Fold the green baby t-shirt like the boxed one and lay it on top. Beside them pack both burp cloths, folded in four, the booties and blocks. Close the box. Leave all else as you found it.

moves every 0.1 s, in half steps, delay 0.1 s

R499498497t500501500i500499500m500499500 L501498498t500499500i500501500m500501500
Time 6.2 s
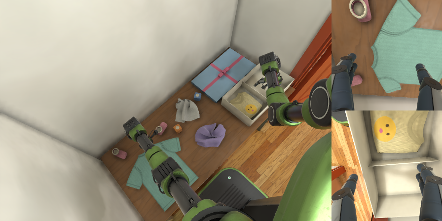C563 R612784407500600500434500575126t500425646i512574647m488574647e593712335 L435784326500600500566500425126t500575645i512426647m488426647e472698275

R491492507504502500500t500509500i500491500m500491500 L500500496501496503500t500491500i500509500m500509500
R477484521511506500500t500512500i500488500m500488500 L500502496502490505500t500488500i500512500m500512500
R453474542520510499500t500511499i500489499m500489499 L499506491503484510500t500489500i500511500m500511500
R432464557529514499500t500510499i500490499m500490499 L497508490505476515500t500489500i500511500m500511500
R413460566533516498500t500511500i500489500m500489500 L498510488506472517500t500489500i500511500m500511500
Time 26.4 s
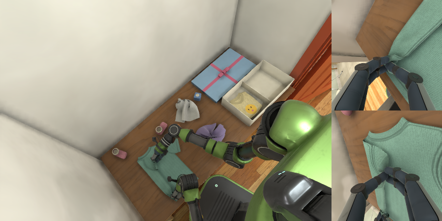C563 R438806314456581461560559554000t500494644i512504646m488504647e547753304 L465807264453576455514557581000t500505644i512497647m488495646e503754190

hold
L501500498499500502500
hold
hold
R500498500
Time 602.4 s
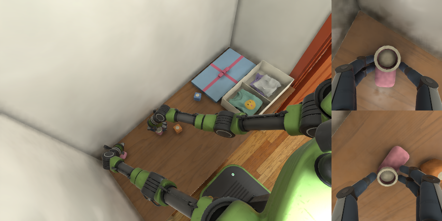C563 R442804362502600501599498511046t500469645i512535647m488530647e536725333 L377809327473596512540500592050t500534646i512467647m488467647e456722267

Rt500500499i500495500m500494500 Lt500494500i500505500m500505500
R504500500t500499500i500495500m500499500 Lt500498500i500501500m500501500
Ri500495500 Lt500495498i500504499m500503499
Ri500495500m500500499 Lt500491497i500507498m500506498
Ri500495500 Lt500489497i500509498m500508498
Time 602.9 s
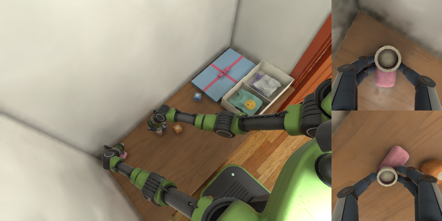C563 R442804362502600500599498511042t500470646i512530646m488527647e537725333 L377809327473596512540500592043t500530646i512470647m488470647e456722267

Ri500495500
Ri500495500 Lm500508498
Ri500495500
Ri500495500
L505494498
Rt500502500i500499500m500499500
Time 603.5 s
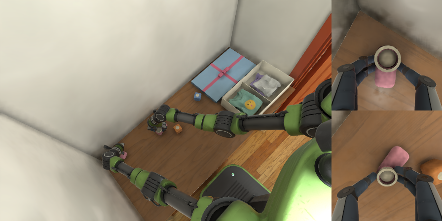C563 R442804362502600500599498511039t500470646i512524646m488527647e537725333 L377809327473596512540500592041t500529645i512470647m488470646e456722267

Rt500506498i500497499m500496499
Rt500510498i500494499m500493499
Rt500511497i500493498m500492498
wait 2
R504496500 L504494500e494488504
R504486500e497480503 L504482500e494478504
R504470500e497464503 L503466499e494462504
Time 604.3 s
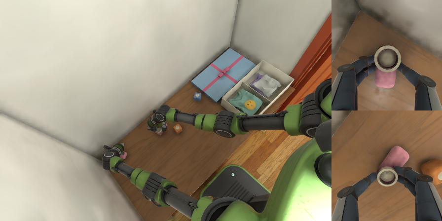C563 R442804362502600500599498511038t500470645i512524646m488527646e537725333 L377809327473596512540500592041t500529645i512470647m488470646e456723266

R503450499t500506499e497454501 L503448499e497454501
R503434497t500505499i500497499m500495499e500450500 L505434498e503454499
R503436497e499446502 L505436498e502450501
R504442500e497444503 L505442498e498446504
R504450500e494442504 L504448500e494442504
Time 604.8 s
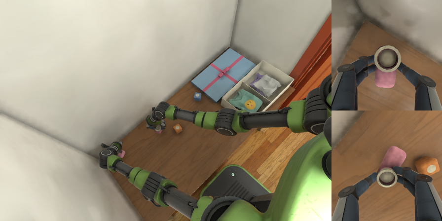C563 R442794362502600500599498511033t500474645i512522646m488525646e537717333 L377799327473596512539500592041t500529645i512470647m488470646e457716266

R504448502e494444504 L504446500e494442504
R503446499e495442502 L504444500e496442505
R503444499e495442502 L504444500e494440504
R505446498e495442502 L505446498e494440504
R504452500e492440503 L504452500e489434506
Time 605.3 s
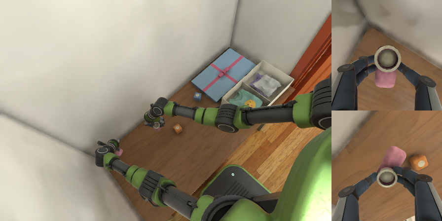C563 R442783362502600500599498511033t500474645i512522646m488525646e537706333 L377788327473596512540500592041t500529645i512470647m488470646e457705266

R504466500e491442505 L503464499e485436509
Re490460504 L503478499e486456507
hold
hold
hold
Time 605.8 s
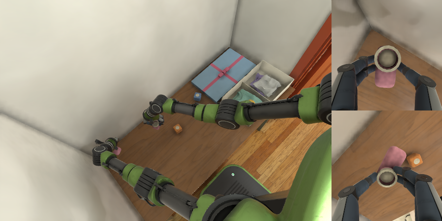C563 R442777362502600500599498512033t500474645i512522646m488525646e537698333 L377782327473596512539500592041t500529645i512470647m488470646e456695266

hold
R524488504 L522490494499504502500
R547482507500502500500 L540486488499506502500
R579474513500504500500 L565480479500510500500
R602468516500506500500 L582472475500514500500
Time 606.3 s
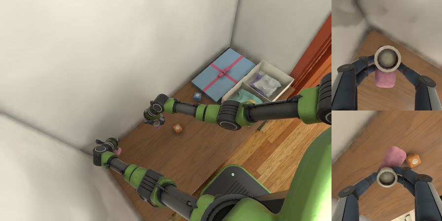C563 R444776362502600500599498511033t500474645i512522646m488525646e540701332 L379781326473596512541500591041t500529645i512470647m488470646e460700265

R613466519500506500500t500506499i500495499m500493499 L594470472500516500500
R617468520500506500500t500507499 L596472473500516500500
R616472522500506500500t500508498i500494499 L594476476500516500500
R616476524500506500500t500509498m500492498 L593480480500516500500
R616482524500506500500 L592482482498516499500
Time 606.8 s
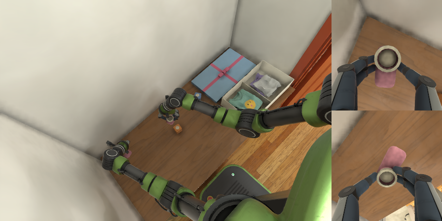C563 R470769367501600500600499507032t500474645i512521646m488525646e565717327 L399775320475595515552500586041t500529645i512470647m488470646e482716254

R617488525498506499500 L594484483498516499500
R619492526499508497500 L593486484498514499500
R618496528501510498500 L592490486500514500500
R617498527501510498500 L591492490500512500500
R617500527500510500500 L591492490500512500500
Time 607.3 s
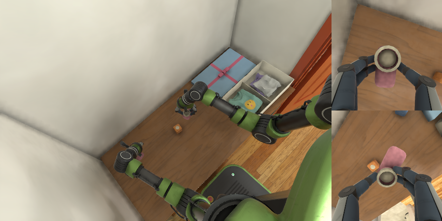C563 R492767372501600500600499501032t500474645i512521646m488525646e579722323 L417773317476596517560501580041t500529645i512470647m488470646e494721248

R617500527500508500500 L590492492500512500500
R618500528501508498500t500507499m500493499 L591494494501512498500
R616500529501510498500t500508498m500492498 L590494496501512498500
R616500529501510498500t500507498m500493498 L591494499501512498500
R615500530500510500500t500509497 L590494498500512500500
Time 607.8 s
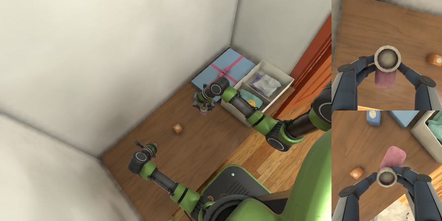C563 R517767378501600500600499495032t500473645i512521646m488524646e593724315 L436771316478596519567500574041t500529645i512470647m488470646e507724241

R615500530500508500500t500508498i500495499 L589496500500512500500
R609500530501508498500t500506499i500496499m500494499 L582498501500510500500
R598498525501508498500t500507499i500495499m500493499 L575498503500510500500
R580500520t500508498i500494498 L559498503500508500500
R560498516501504498500i500495498 L544498503501506498500
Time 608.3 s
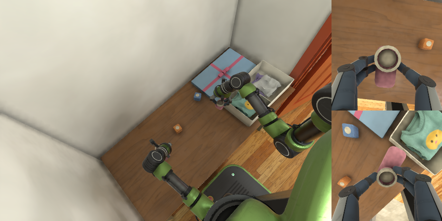C563 R541767385501600500599499488032t500473645i512521646m488524646e599725308 L455771316479596521573501569041t500529645i512470647m488470646e517725234

R536500508t500506499i500496499m500495499 L527500503501504498500
hold
R504498500500502500500
L501498498
hold
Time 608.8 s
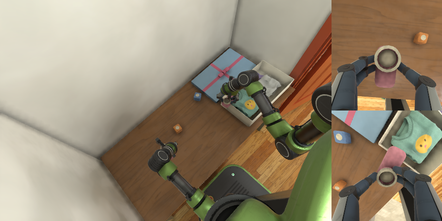C563 R548767387501600500599499486032t500473646i512521646m488524647e599725306 L461771317480596522575500566041t500529645i512470647m488470646e519724232

hold
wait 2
R499500497 L499500497
L499502497
hold
R501498498 Lt500491498i500509498m500508499
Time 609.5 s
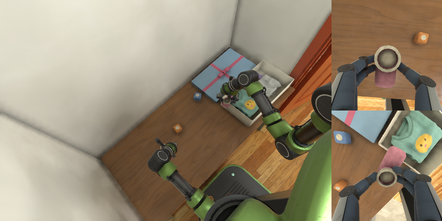C563 R548767387501600500599499485032t500473646i512521646m488524647e599724306 L460771317481596522575500566041t500529645i512470647m488470646e519724232

hold
hold
B500498500
B500491500
B500481500
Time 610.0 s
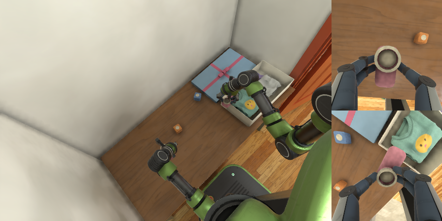C563 R548767387501600500599499485032t500473646i512521646m488524647e600724306 L461771317481596522575500566041t500529645i512471647m488470647e519724232

B500470499
B500460499
B500452499
B501446499
B501441499
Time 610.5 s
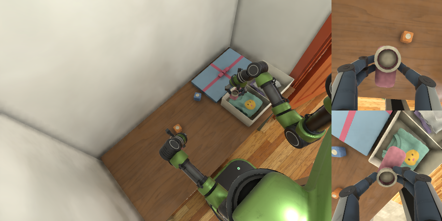C563 R564767401501600500599499485032t500473646i512521646m488524647e612725318 L475771331481596522575500566041t500529645i512471647m488470647e532724244

B500438499
B500436499
B500436499
B500437499
B500440499
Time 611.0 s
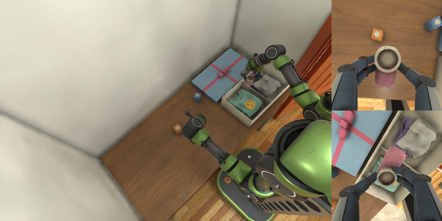C563 R589767424501600500599499485032t500473646i512521646m488524647e637724340 L501771354481596522575500566041t500529645i512471647m488470647e556724267

B501445499
B501451499
B500459499
B500467499
B500477500
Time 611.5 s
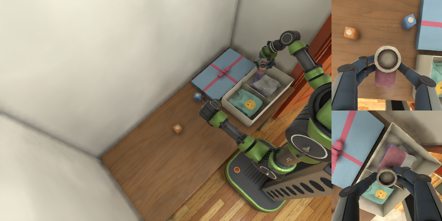C563 R610767442501600500599499484032t500473646i512521646m488524647e658725359 L521771373481596522576500566041t500529645i512471647m488470647e577724286

B500487500
hold
hold
hold
hold
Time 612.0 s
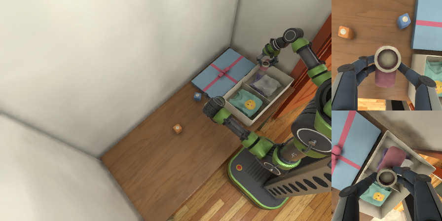C563 R613767445501600500599499484032t500473646i512521646m488524647e663724364 L524771376481596522576500566041t500529645i512471647m488470647e582724291

hold
hold
R501514498
R498530495
R495550491
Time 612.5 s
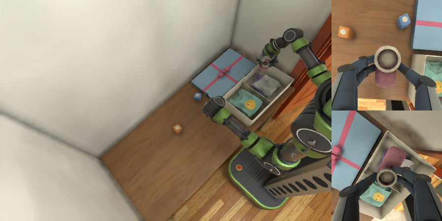C563 R613768445501600500599499484032t500473646i512521646m488524647e663724364 L524771376481596522576500566041t500529645i512471647m488470647e582724291

R495564491500498500500
R494572493
R496576494
R498578495
R500578496
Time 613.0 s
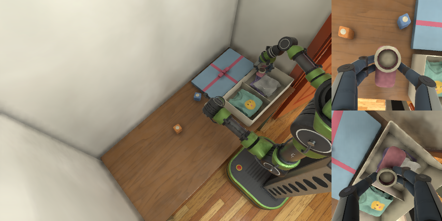C563 R611783444501600499599499485032t500473646i512521646m488524647e664724363 L524771376481596522576500566041t500529645i512471647m488470647e582724291

R499572497
R499564497t500507498i500495498m500494498
R499552497
R501538498
R501522498t500506498i500496499m500495499
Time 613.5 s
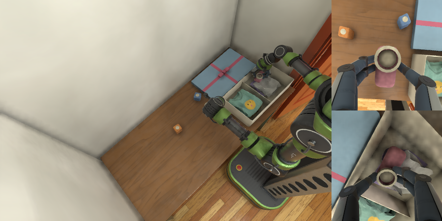C563 R611797443501600499599499485032t500473645i512521646m488524646e663725364 L524771376481596522576500566041t500529645i512471647m488470647e582724291

hold
hold
hold
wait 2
R503500499t500503500i500498500m500497500
R503498497t500500501i500499500m500499500
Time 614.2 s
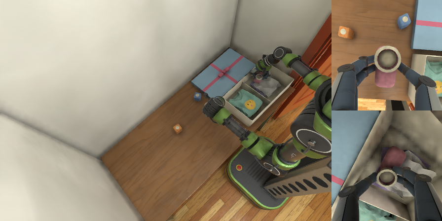C563 R611799443501600500599499485032t500473645i512521646m488524646e663725364 L524771376481596522576500566041t500529645i512471647m488470647e582724291

R505498498t500498500i500501500m500502500
Rt500497500i500503500m500503500
R503496497t500496499i500504500m500504500
R501490496t500493500i500511500m500508500
R501470496t500494500i500511500m500508500
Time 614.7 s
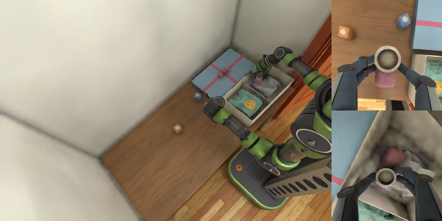C563 R612799443501600500599499485040t500469645i512524646m488528646e663725364 L524771376481596522576500566041t500529645i512471647m488470647e582724291

R501448498i500509500
R501418498t500498500
R501398498503504503500
R499392502506514511500m500501500
R496398505510522519500
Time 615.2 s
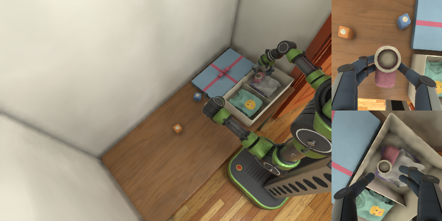C563 R612784443500600501599500484054t500464645i512535646m488535646e664724362 L524771376481596522576500566041t500529645i512471647m488470647e582724291

R493406512514528523500
R489414517516530526500
R485416522516530526500
R481418525516530526500
R481416527516530526500
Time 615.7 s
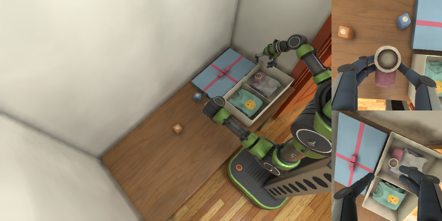C563 R609765447484598512592519465054t500464645i512535646m488535646e667724355 L524771376481596522576500566041t500529645i512471647m488470647e582724291

R481416527517530526500
R481414527517530526500
R478416528517530526500
R477420530516528526500
R477428530514526523500
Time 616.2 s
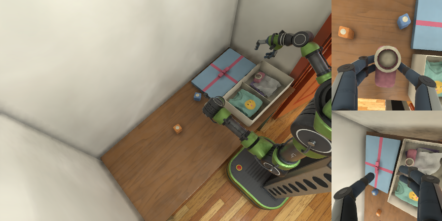C563 R604747453471591529576541450054t500464645i512535646m488535646e669723352 L524771376481596522576500566041t500529645i512471647m488470647e582724291

R481440525511520520500
R486454518509516515500
R494472510
hold
R500496500
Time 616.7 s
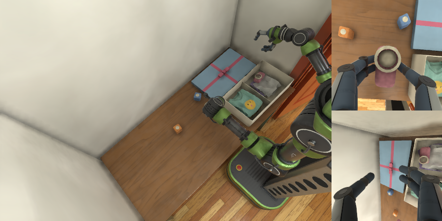C563 R600736458465585539564552444054t500464645i512535646m488535646e669723353 L524771376481596522576500566041t500529645i512471647m488470647e582724291

hold
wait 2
L519498507
L536498517
L562498529
L577498540
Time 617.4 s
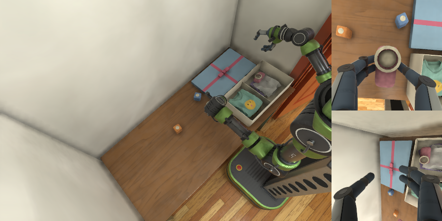C563 R600736458465585540564553444054t500464645i512535646m488535646e669723353 L528771378481596522576500566041t500529645i512471647m488470647e582724290

L590498545
L592498546
L593498546
L591498547
L591498547
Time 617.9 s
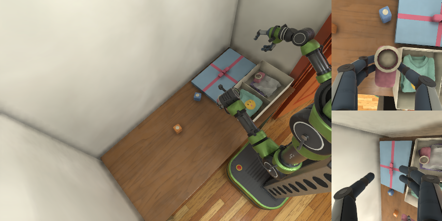C563 R600736458465585540564553444054t500464645i512535646m488535646e669723353 L546771388480596521575501566041t500529645i512471647m488470647e583724287

L592498546501498498500
L593498546
L593498546
L593500546
L592500546
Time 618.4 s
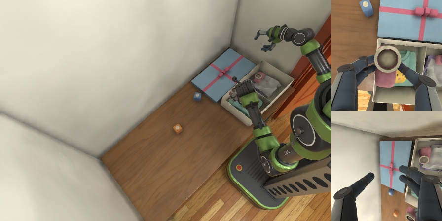C563 R600736458465585540564553444054t500464645i512535646m488535646e669723353 L566771398481596521575501566041t500529645i512471647m488470647e580724289

L592500546
L592500546
L591500547502500501500
L591502547
L592504546
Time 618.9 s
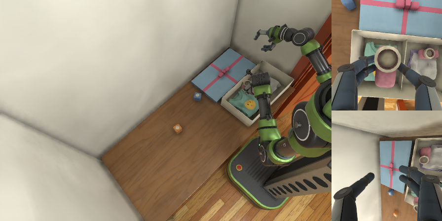C563 R600736459465585540564553444054t500464645i512535646m488535646e669723353 L586771408480596521575501567041t500529645i512471647m488470647e580724298

L592504546
L591506547
L589508547
L590512545i500510497
L587520541
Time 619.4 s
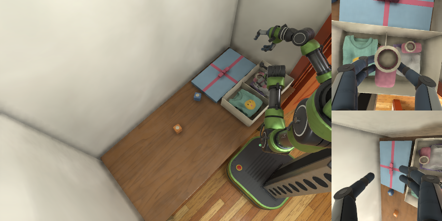C563 R600736459465585540564553444054t500464645i512535646m488535646e669723353 L605773419480596521575501567041t500529645i512471647m488470647e583723310

L570544530
L547568517
L524588505
L513594501
L506594496
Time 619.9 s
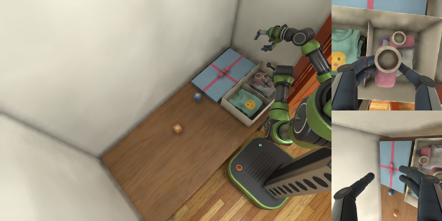C563 R601736459465585539564553444054t500464645i512535646m488535646e669723353 L617786424480596521575501567041t500529645i512471646m488471647e588721319

L503586497
L501568496i500509498m500509498
L501552496
L499530497
hold
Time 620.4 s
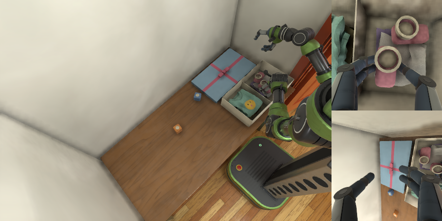C563 R601736459465585539564553444054t500464645i512535646m488535646e669723353 L618802424480596522575501567041t500529645i512471646m488471647e590719323

L499502497
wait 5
L500498496
hold
hold
hold
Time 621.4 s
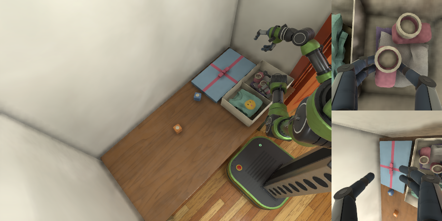C563 R601736459465585539564553444054t500464645i512535646m488535646e669723353 L618803424480596522575500566041t500529645i512471646m488471647e590719323

L499500497t500493499i500507499m500506499
L499502497t500498500i500502500m500502500
Lt500501500i500499500m500499500
L500502500t500502500i500498500m500498500
L501500498t500503500i500497500m500497500
L501492498t500504500i500496500m500496500
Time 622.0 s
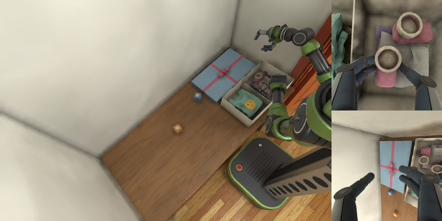C563 R601736459465585539564553444054t500464645i512535646m488535646e669723353 L617803424480596522575500566045t500531646i512469647m488469647e590719323

L500472494t500506500i500495500m500494500
L500446494
L499414493i500497500m500497500
L493392491
L473386481
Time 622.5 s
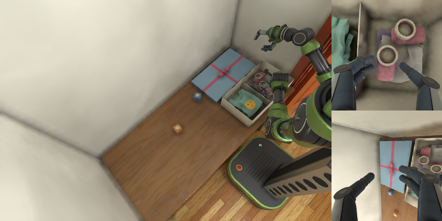C563 R601736459465585539564553444054t500464645i512535646m488535646e669723353 L618796424480596522575500566056t500537646i512464646m488463647e589720320

L448394468
L420416457
L402440448
L392466441500502500500
L386484439500504500500
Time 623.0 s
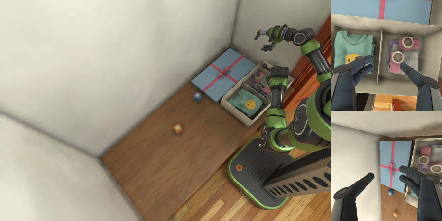C563 R601736459465585539564553444054t500464645i512535646m488535646e669723353 L606775417481596522575500566057t500538646i512464646m488463647e583723309

L385496438
L385500438499504502500
L385502438499504502500
L391502443499504502500
L424502459
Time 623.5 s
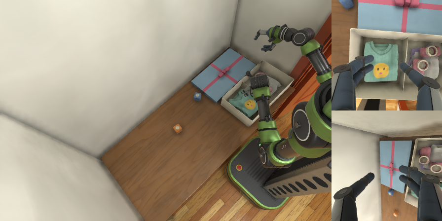C563 R600736458465585539564553444054t500464645i512535646m488535646e669723353 L581774405482596523577500564057t500538646i512464646m488463647e580725295

L461500478499502502500
L489500491
hold
hold
hold
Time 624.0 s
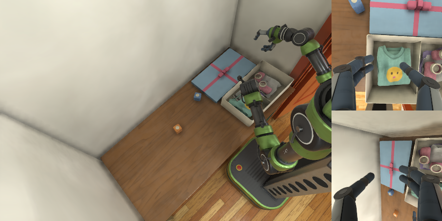C563 R600736459465585539564553444054t500464645i512535646m488535646e669723353 L571774400481596523578500563057t500538646i512464646m488463647e580725291

L463500479500502500500t500502500i500497500m500498500
L421502460
L391504445500504500500t500502500i500498500
L383504442500504500500
L384506440500504500500
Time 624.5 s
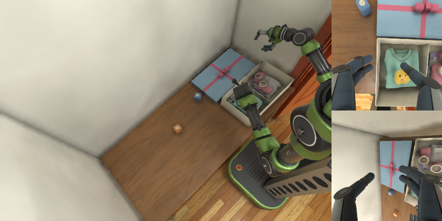C563 R600736459465585539564553444054t500464645i512535646m488535646e669723353 L561774395482596523579500562061t500539646i512461646m488462647e581724288

L383506442500504500500
L382506444499504502500
L382506446499504502500
L382510446
L381514448499504502500
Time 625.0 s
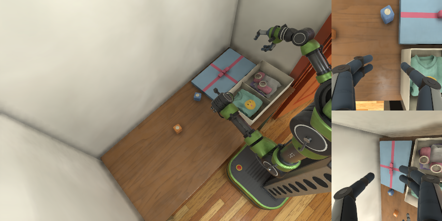C563 R600736458465585539564553444054t500464645i512535646m488535646e669723353 L535776383483596524581500559061t500540646i512461646m488462647e582724290

L382520450
L381524452499504502500
L383530453
L382534455497504501500
L383538457
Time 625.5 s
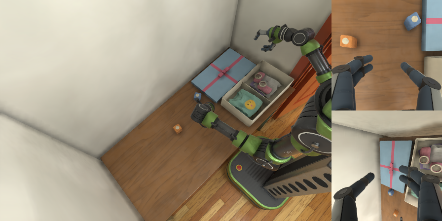C563 R600736458465585539564553444054t500464645i512535646m488535646e669723353 L509780373483595524582500557061t500540646i512461646m488462647e574724298

L385538460499504502500
L392538463
L404534466500502500500
L422528473500502500500
L442520479
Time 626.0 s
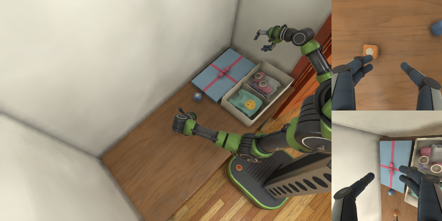C563 R600736458465585539564553444054t500464645i512535646m488535646e669723353 L485789365484596525584500555061t500540646i512461646m488462647e556721304

L466512488
hold
hold
hold
hold
